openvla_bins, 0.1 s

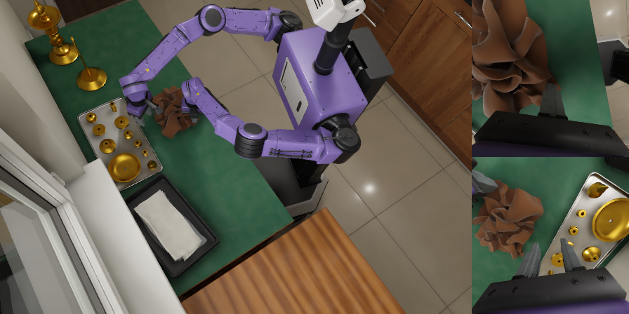R -341 -148 1378, -6 41 91, -38 83 -40, 41. L -167 -157 1508, -9 40 91, 100 4 8, 0. Base. Camera 1335, 7 -41 -91

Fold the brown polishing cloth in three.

128 128 128 128 128 128 111 131 129 127 128 128 128 0 128 128 128
